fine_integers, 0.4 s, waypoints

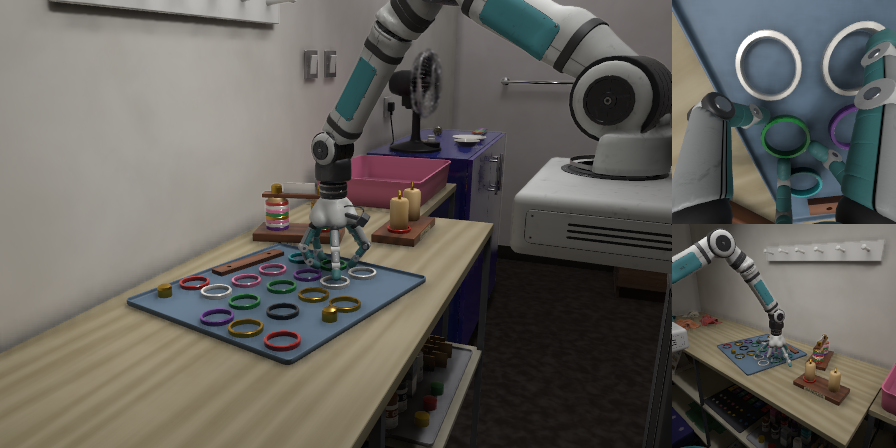R 593 -141 12, -1 0 -100, 98 19 -1, 61, tips 0 -39 141, 112 -36 130, 23 31 140, -23 31 140, -112 -36 130. Base. Camera 36 965 443, 43 -86 -27, -89 -45 0
59324,-14079,1237,-19913,-24212,117,6136,0,-3895,14064,11210,-3645,12961,2308,3115,14021,-2277,3083,14018,-11248,-3625,12950,0,0,0

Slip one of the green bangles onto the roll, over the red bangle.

59324,-14079,637,-19889,-24166,166,4896,0,-3140,13391,11154,-3636,13012,1805,2576,13357,-1880,2542,13356,-11153,-3628,13073,1,0,11
